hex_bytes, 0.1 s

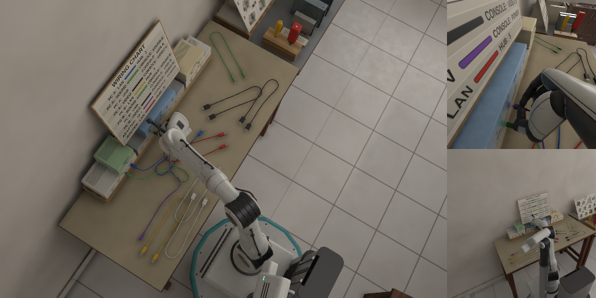R -158 1913 762, -46 88 12, 56 18 80, 0, tips 24 53 154, 26 79 156, 9 64 89, -14 61 80, -31 59 73. Base. Camera 1973, 5 94 33, 100 -6 0

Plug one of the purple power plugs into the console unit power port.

80B7F980A81481084BFFF800800800800800800800800800800800800800800800800800800
